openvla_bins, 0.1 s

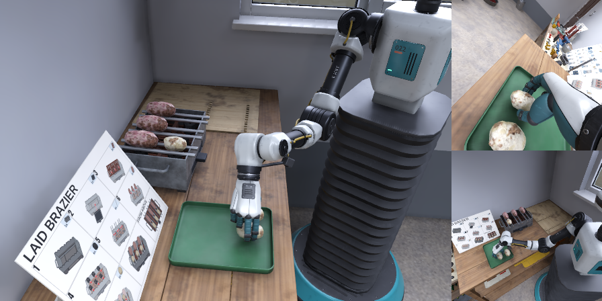R 66 211 960, -3 83 56, -7 56 -83, 41, tips 15 19 124, 24 74 125, 7 74 125, -10 41 63, -21 40 56. Base. Camera 1561, 3 -82 -57

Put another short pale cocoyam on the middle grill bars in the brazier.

126 116 125 128 128 128 68 128 129 128 128 128 128 128 128 128 128 128 127 128 128 128 128 128 128
